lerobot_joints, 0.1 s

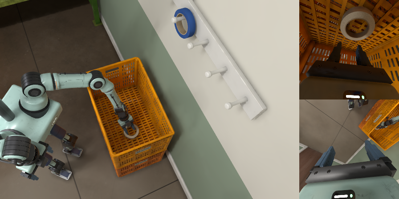R joints -55 2 -26 72 -21 110 21, 286 -174 1257, 0 0 -100, 0 100 0, 94. L joints 39 84 8 67 -114 -11 36, 437 300 485, 43 -27 -86, 56 83 2, 46. Torso joints 320. Camera 664 -239 2237, -9 42 -90, 94 35 6
{"right_j1.pos": -54.7, "right_j2.pos": 1.8, "right_j3.pos": -25.6, "right_j4.pos": 71.6, "right_j5.pos": -20.9, "right_j6.pos": 110.1, "right_j7.pos": 21.4, "right_grip.pos": 100, "left_j1.pos": 39.4, "left_j2.pos": 84.0, "left_j3.pos": 8.5, "left_j4.pos": 66.5, "left_j5.pos": -114.4, "left_j6.pos": -10.6, "left_j7.pos": 35.9, "left_grip.pos": 49, "t1.pos": 320.1}

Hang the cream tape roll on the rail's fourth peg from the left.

{"right_j1.pos": -54.7, "right_j2.pos": 1.6, "right_j3.pos": -25.6, "right_j4.pos": 72.0, "right_j5.pos": -20.9, "right_j6.pos": 109.9, "right_j7.pos": 21.5, "right_grip.pos": 100, "left_j1.pos": 45.1, "left_j2.pos": 90.6, "left_j3.pos": 13.6, "left_j4.pos": 62.8, "left_j5.pos": -117.7, "left_j6.pos": -8.5, "left_j7.pos": 32.5, "left_grip.pos": 49, "t1.pos": 320.9}
